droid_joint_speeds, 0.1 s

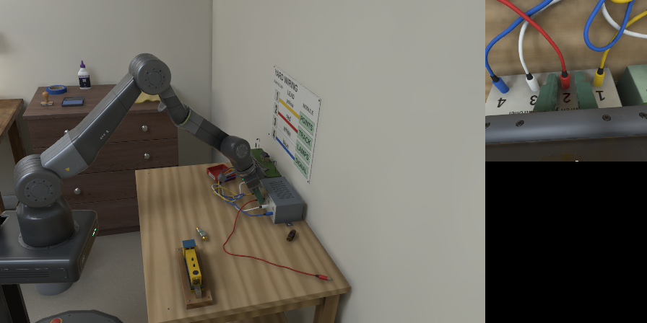R joints -24 57 72 -12 27 22, 721 197 39, 41 8 -91, -19 98 0, 24. Torso joints 464. Base. Camera 533 -1015 815, 9 88 -46, 100 -8 4

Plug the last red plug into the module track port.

[0.03, -0.17, 0.11, 0.06, 0.06, -0.08, 0.78, 0.001, 0.000, 0.000, 0.00]
